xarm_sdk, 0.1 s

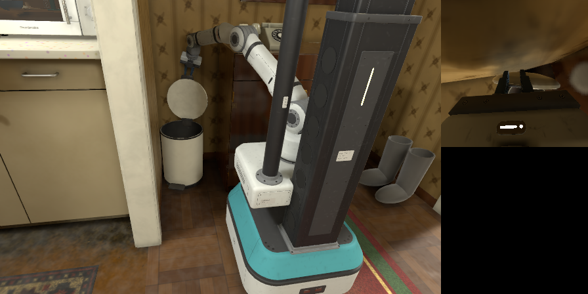R 798 355 625, 48 14 -87, -18 -95 -25, 23. Camera -738 451 1010, 85 -17 -50, -17 -98 4
arm.set_servo_cartesian([798.2, 355.0, 625.3, -163.8, -25.3, -17.6])
arm.set_gripper_position(180)

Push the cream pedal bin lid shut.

arm.set_servo_cartesian([783.9, 359.2, 613.1, -163.6, -25.5, -17.5])
arm.set_gripper_position(6)
